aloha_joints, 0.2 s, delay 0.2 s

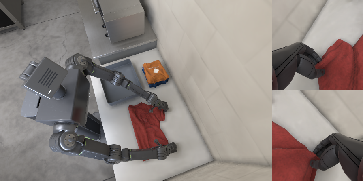R joints 33 12 -15 50 -147 47 155, 631 -219 13, 0 -1 -100, 93 36 0, 19, tips 12 20 104, 17 51 106, 3 53 105, -11 53 102, -24 53 92. L joints 34 9 -46 60 12 -48 29, 601 60 14, 1 0 -100, -98 21 0, 19, tips 12 -22 105, 17 -55 105, 3 -53 105, -11 -51 102, -23 -53 92. Torso joints 837. Base. Camera 442 -277 1208, -4 40 -92, 100 -1 -5
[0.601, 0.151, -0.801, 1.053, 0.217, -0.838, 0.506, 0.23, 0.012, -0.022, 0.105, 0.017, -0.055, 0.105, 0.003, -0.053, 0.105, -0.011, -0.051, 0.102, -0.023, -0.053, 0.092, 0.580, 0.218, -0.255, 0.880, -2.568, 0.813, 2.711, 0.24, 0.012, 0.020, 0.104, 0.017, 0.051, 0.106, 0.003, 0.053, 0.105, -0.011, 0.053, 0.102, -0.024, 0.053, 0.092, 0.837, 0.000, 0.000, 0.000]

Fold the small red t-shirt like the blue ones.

[0.602, 0.148, -0.802, 1.041, 0.217, -0.830, 0.505, 0.05, 0.012, -0.031, 0.105, 0.017, -0.048, 0.105, 0.003, -0.045, 0.105, -0.011, -0.042, 0.102, -0.023, -0.045, 0.092, 0.583, 0.216, -0.255, 0.868, -2.564, 0.804, 2.704, 0.05, 0.012, 0.027, 0.104, 0.017, 0.040, 0.105, 0.003, 0.044, 0.105, -0.010, 0.044, 0.102, -0.023, 0.045, 0.092, 0.836, 0.000, 0.000, 0.000]
